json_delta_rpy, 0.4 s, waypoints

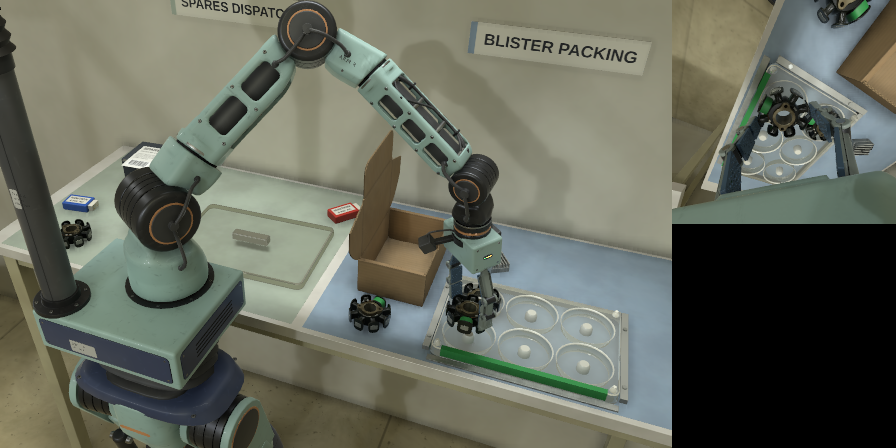R 275 -483 98, 8 -9 -99, 71 71 -1, 86. Base. Camera -660 -565 897, 77 29 -56, 36 -93 1

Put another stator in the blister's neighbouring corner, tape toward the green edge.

{"arm": {"position": {"x": 1.8, "y": -5.4, "z": -11.1}, "rotation": {"roll": -0.4, "pitch": -0.2, "yaw": 0.0}, "grip": 0.55}, "base": {"forward": -0.5, "left": 0.2, "turn_left": 0.0}}
